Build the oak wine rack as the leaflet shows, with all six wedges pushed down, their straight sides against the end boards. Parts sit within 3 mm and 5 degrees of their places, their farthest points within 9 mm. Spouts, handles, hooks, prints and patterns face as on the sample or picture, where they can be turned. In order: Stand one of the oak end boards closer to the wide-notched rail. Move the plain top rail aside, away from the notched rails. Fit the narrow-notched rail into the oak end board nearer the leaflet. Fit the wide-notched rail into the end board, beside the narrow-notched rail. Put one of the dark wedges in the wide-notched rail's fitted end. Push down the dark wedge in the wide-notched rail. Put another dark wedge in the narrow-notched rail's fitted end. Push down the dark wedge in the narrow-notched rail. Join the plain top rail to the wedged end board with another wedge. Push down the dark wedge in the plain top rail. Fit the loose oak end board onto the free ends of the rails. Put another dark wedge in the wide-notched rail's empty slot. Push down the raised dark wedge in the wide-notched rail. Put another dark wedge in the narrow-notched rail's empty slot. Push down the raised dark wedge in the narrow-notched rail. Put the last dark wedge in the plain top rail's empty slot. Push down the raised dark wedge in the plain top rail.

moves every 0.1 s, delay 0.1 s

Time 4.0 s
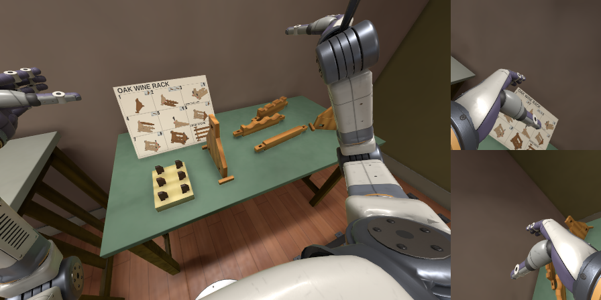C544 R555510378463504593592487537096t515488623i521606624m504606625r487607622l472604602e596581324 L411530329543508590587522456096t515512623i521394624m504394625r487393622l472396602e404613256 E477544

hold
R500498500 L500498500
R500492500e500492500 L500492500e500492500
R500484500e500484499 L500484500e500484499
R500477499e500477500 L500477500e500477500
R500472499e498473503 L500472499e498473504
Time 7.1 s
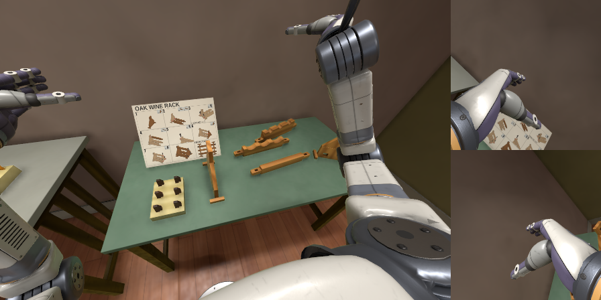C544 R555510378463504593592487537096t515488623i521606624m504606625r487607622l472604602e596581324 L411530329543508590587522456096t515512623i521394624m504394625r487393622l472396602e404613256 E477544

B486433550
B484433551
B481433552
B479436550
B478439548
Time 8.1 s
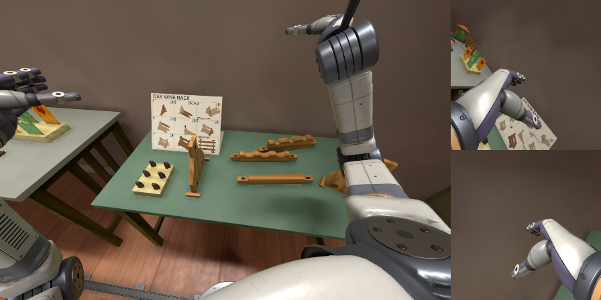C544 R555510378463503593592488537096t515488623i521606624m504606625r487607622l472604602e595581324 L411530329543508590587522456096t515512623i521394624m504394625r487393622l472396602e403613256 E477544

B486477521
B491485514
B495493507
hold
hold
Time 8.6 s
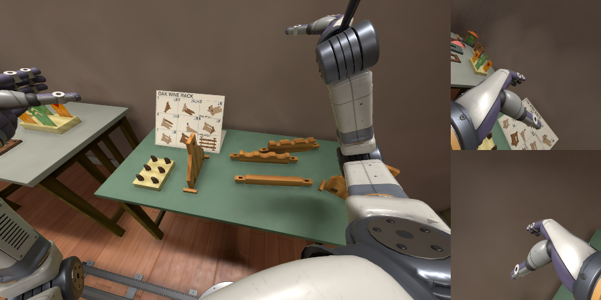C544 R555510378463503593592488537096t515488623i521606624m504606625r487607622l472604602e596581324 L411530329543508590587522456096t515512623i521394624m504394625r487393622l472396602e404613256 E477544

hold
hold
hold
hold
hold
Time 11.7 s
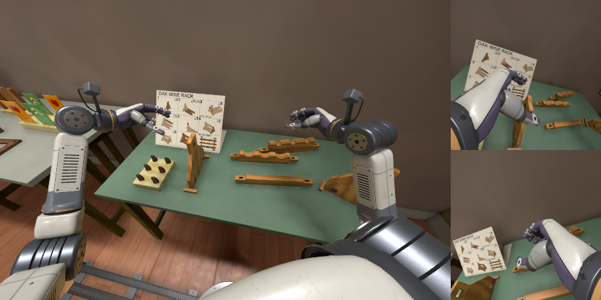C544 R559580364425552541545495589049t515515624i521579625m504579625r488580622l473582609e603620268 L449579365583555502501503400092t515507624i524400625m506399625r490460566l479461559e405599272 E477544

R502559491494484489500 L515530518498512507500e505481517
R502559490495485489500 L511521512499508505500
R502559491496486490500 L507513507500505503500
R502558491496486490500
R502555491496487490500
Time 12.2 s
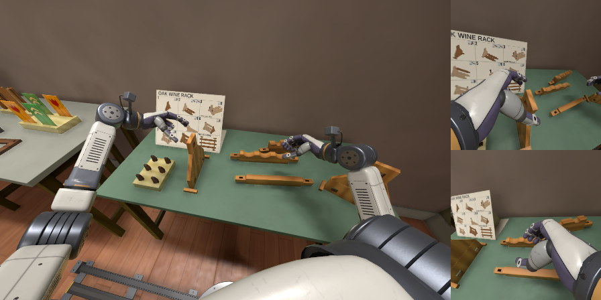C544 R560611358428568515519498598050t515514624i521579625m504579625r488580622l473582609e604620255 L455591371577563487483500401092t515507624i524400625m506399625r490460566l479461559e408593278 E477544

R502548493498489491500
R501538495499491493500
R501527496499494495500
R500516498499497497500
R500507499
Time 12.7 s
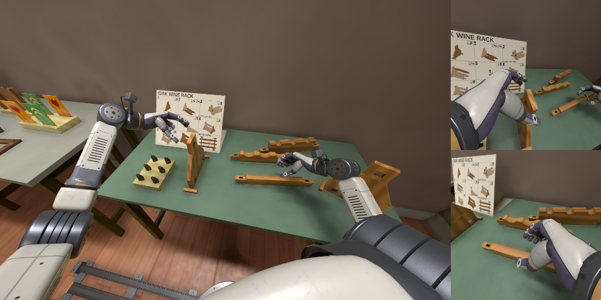C544 R561631355436576502503500600050t515514624i521579625m504579625r488580622l473582609e605619251 L455591371577563487483500401092t515507624i524400625m506399625r490460566l479461559e408593278 E477544

hold
hold
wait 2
R500507501 L503506501
R500516503500499500500 L505513502
R500526505 L509521503
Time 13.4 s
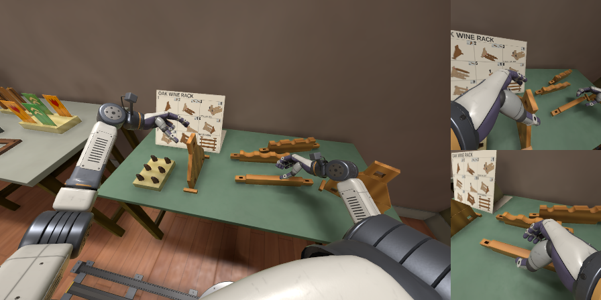C544 R561634355436577502503500600050t515514624i521579625m504579625r488580622l473582609e604620251 L456592371577563487483500401092t515507624i524400625m506399625r490460566l479461559e409594278 E477544

R501531506 L510525504
R499533505 L512527503
R498531504 L511526502
R495525502 L510520501
R495517501 L507514500
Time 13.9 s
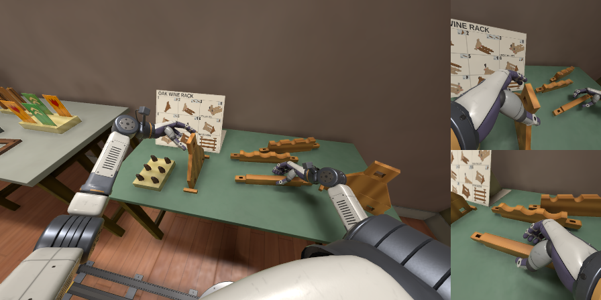C544 R561649357436577501502500600050t515514624i521579625m504579625r488580622l473582609e600623251 L461604373577563487483500401092t515507624i524400625m506399625r490460566l479461559e413599277 E477544

R496509500 L504507499
hold
R500500500
Rt500505500i500495500m500495500r500495500l500495500 L500500500t500494500i500505500m500505500
hold
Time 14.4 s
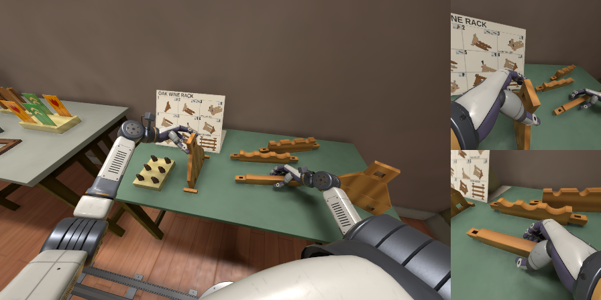C544 R559652357436577501502500600050t515515624i521579625m504579625r488580622l473582609e599624251 L463607373577563487483500401092t515506624i524400625m506400625r490460566l479461559e414600276 E477544

Rt500505500i500495500m500495500r500495500l500495500 Li500505500m500505500
Rt500504500i500495500m500495500r500495500l500495500 Lt500495500i500505500m500505500
Rt500504500i500495500m500495500r500495500l500495500 Lt500495500i500505500m501505500
Rt500504500i500495500m500495500r500495500l500495500 Lt500495500i500505500m501505500
Rt500504500i500495500m500495500r500495500l500495500 Lt500495500i500505500m500505500
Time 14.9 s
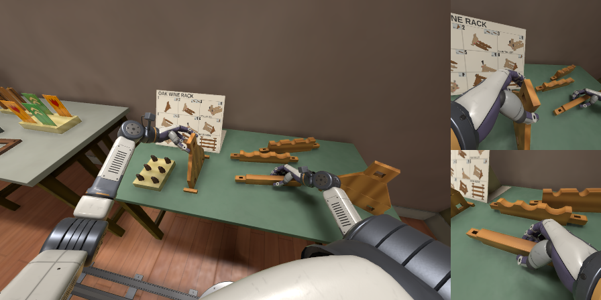C544 R559652357436577501502500600034t515522624i521570625m504571625r488571622l473573609e599624251 L463607373577563487483500401073t515497624i524410625m506408625r490460566l479461559e414600276 E477544

Rt500504500i500495500m500495500r500495500l500495500 Lt500495500i500505500m500505500
Rt500504500i500495500m500495500r500495500l500495500 Lt500495500i500499500m500505500
Rt500505500i500501500m500494500r500494500l500495500 Lt500499500i500501500m500501500
Rt500506499i500497499m500498499r500495500l500495500 Lt500488500i499506500m500505499r500499499l500500499
Rt501518495i500491497m500497498r500497499 Lt501476498i499514500m500511499r500500497l500500497
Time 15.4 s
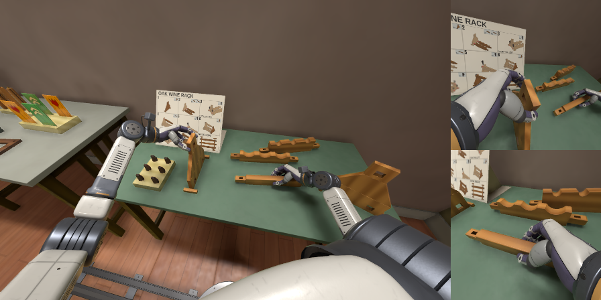C544 R559652357436577501502500600026t515524625i521566625m504565626r488564622l473565609e599624251 L463607373577563487483500401067t515493624i524411625m506411625r490460566l479461559e414600276 E477544

Rt502530489i499485495m500494496r500495498 Lt502467495i499518499m499516497l501500497
Rt503532488i499485495m500492497 Lr500500497
R500499500t502531488i499483495m500491497l500498500 L500499500t502467494i499518498m499517497r500500497l501499498
R500493500 L500493500m500517497l501499498
R500487499m501491497 L501487500t502468494i499518499r500500497l500500498
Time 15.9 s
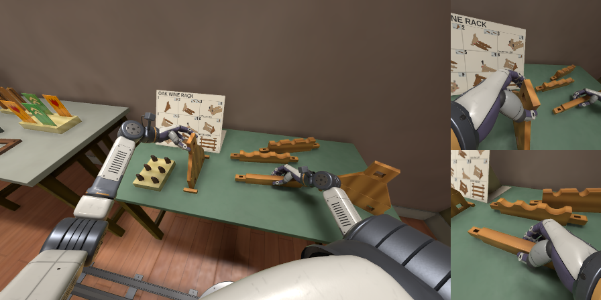C544 R559652357436577501502500600023t516528624i520566625m503565625r487563622l472562609e599624251 L463607373577563487483500401064t515491625i524413625m506413625r490460561l479460555e414600276 E477544

R501482496i500482494l501498500 L504480498501499500500l500500498
R504481489 L509478495501498500500t504467494r500499497l500500498
R508482478 L517475491500496500500
R510483467t500529489i500481494l500499500 L527475488500494500500t505467494l500499498
R514487456e500490457 L538476484500493500500e496502496
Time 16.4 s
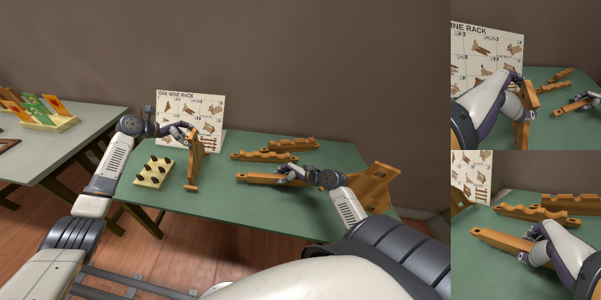C544 R562644351436577501502500600023t517528624i521566626m504565625r487563622l473561610e602620243 L468598370577563490487500401064t513491624i524413625m506413625r490459558l479460553e413600276 E477544

R516491449500499501500e495487449 L545479480500492500500r500499499e495500497
R517499446 L547486479500491499500e501504497
R516506447 L546493479500491499500
R514512454 L539501483500493499500r499499499l500499499
R512515464t499530489 L530504488500495500500
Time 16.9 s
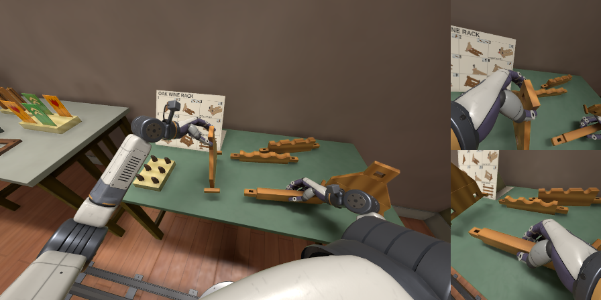C544 R569643326436576501502500600023t517527624i521566626m504565625r487563622l473561610e597614218 L490591362578563501502500400064t514491624i524413625m506413625r490458557l478459551e415603275 E477544

R508517477 L517509493500497500500
R504517488 L506510497
R501516495 L500507499
R500513498 L499503500
R500507499
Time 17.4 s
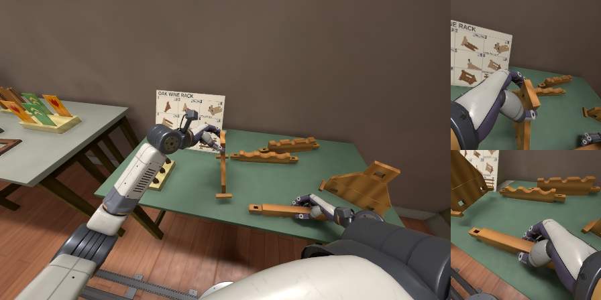C544 R572651318435576501501500600023t516527624i521565626m504564625r487563622l473561610e593613212 L496595359578563504505500400064t515491625i524413625m506413625r490458556l478458551e418606273 E477544

hold
R500501499
hold
Rt498530488i499483494m500492497r501496499 Lt505467494r500499500
hold
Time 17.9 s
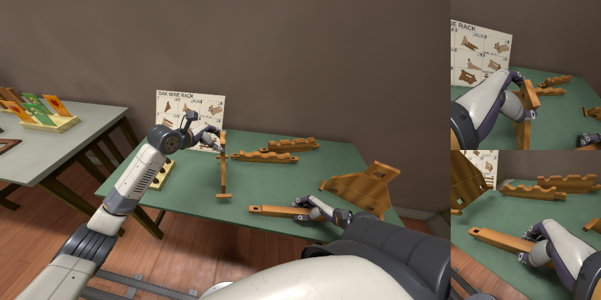C544 R572652318435576501501500600023t516527624i522565626m504564625r487563622l473562610e593613212 L496595359578563504505500400064t515491625i524413625m506413625r490458556l478458551e418606273 E477544

hold
R499503500t499516496i499491498m500496499r500498499l500499500 L500503500499499500500
R499503500500500499500t501500500i500501500m501500500r499500500l501500500 L500509500499499499500
R499503499t500498500i500503500m500502500r500502500l500502500 L500516500
Rt500497500i500505500m500505500r500505500l500503500 L499520500
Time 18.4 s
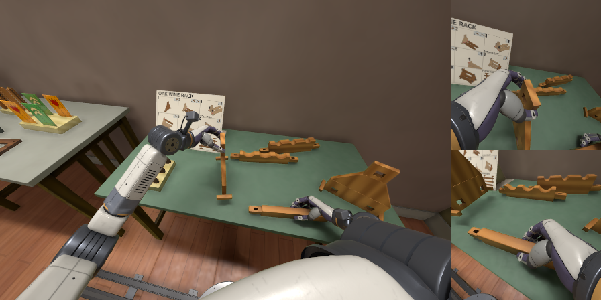C544 R572652318436577501501500600026t517524625i521565625m504565625r487563622l473562610e593613212 L496598360578562504506499400064t516492625i524413625m506413625r490457556l478458550e418608272 E477544

Rt499492500i500510500m500509500r500512500l498515500 L500520500
R500499500t499499500i500503500m500503500r500505500l500508500 L500517500
R502492500t499492500i500509500m500510500r500511500l500512500 L500513499
R504484500l500509499 L500508499
R506475500
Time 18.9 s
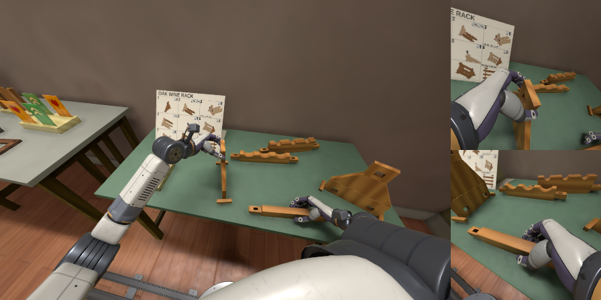C544 R572651318436577501501500600042t515518625i521575626m504575626r487575622l473576610e594612212 L496607360578562504506499400064t516492625i524413625m506413625r490457556l478458550e419611269 E477544

R507470500m500503500r500503500l500505499 L500502500t502475496i499513499m499512498
R506473502t500498500i500502500m500502500r500502500l500503500 L500500500t501491500i499504500m500504500
R504481507 Lt500501500i500499500m500499500
R501487517501500499500 L500499500t500503500i500497500m500497500
R498491528502499499500 Lt501504500i500495500m500495500
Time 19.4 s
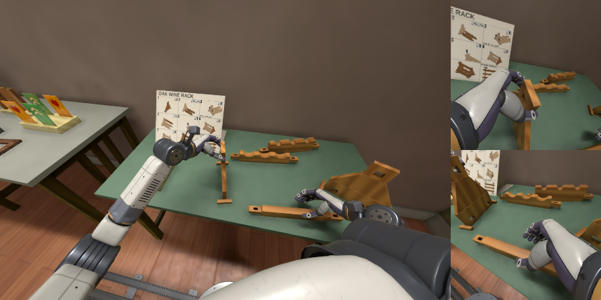C544 R575639320436577501501500600052t515513625i521580626m504580625r487581622l472583609e599610215 L496607360578562505506499400067t515494624i524412625m506412625r490457556l478458550e419611269 E477544

R497493541503498498500 Lt500515499i500486500m500486500r500502503l501502504
R497493552504497497500 L499500500t500508500i500493500m500493500r500503504l500501503
R498493560505497496500 L497495500t499508500i500494500m500494500r500502506l501502505
R498493562505497496500 L493489500i500500499l500501503
R498492563505498496500 L489481500l500500502
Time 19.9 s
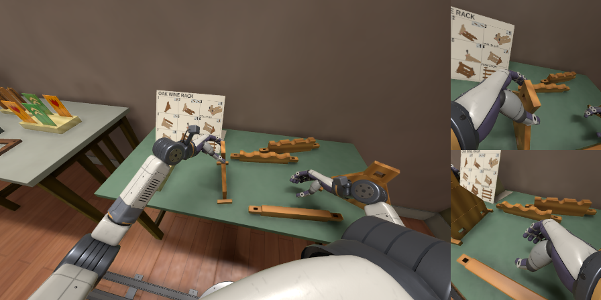C544 R574636343440580503497494600053t515513625i521580626m504580625r487581622l472583609e609614240 L496606359578562504506499400090t515506625i524400626m506401625r490460561l478460555e418611269 E477544

R498491562505498496500 L487477500r500500502l500500502
R498491563505497497500 L489478499t500499500r500500502
R500491562505497497500 L492485499r500500502
R503491562505498497500 L496492500r500500502l501500502
R506491561505498496500 Lr500500502
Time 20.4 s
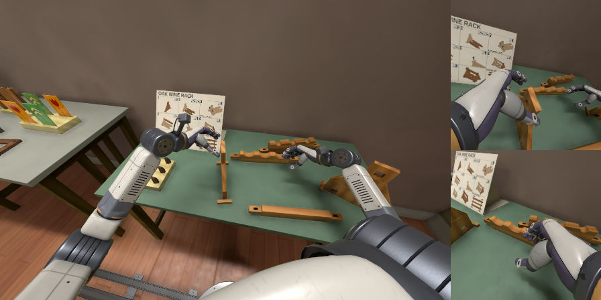C544 R573631375444583506491486599053t515513625i521580626m504580625r487581622l472583609e612611271 L491597359578562504506499400091t515506625i524401625m506400625r490460564l478460558e415607271 E477544

R512493561505498497500
R519496559505498497500 Ll500501501
R530501554505498497500
R537505546504498497500
R540509535504498497500
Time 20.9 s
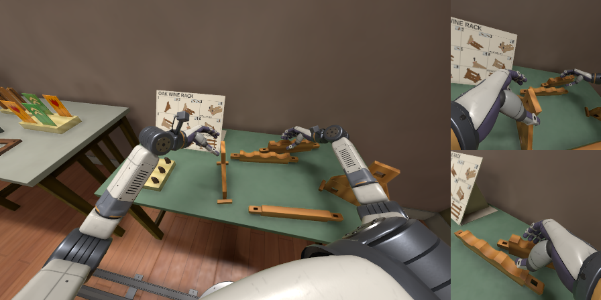C544 R583629404448585511486479597053t515513625i521580626m504580625r487581622l472583609e606604298 L491596359578562504506499400091t515506625i524401625m506400625r490460566l478461560e415607271 E477544

R538511524
R530510513502499498500
R520507507
R510504503
R503502501
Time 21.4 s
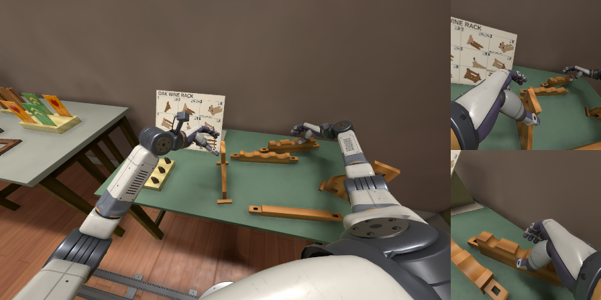C544 R598633414450586512483476596053t515513625i521580626m504580625r487581622l472583609e602597309 L491596359578562504506499400091t515506625i524401625m506400625r490460566l478461560e415607271 E477544

hold
hold
hold
R499507501
R498515501
R497524502501500500500
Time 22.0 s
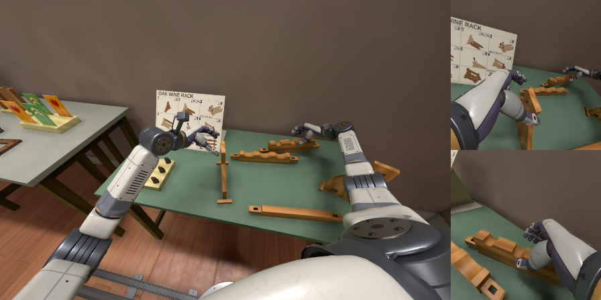C544 R598635414450586513483476596053t515513625i521580626m504580625r487581622l472583609e601598310 L491596359578562504506499400091t515506625i524401625m506400625r490460566l478461560e415607271 E477544

R496526502
R495523502
R496517501t500506500i500495500m500495500r500495500l500495500
R498509501500500500500
Ri500495500m500495500r500495500l500495500
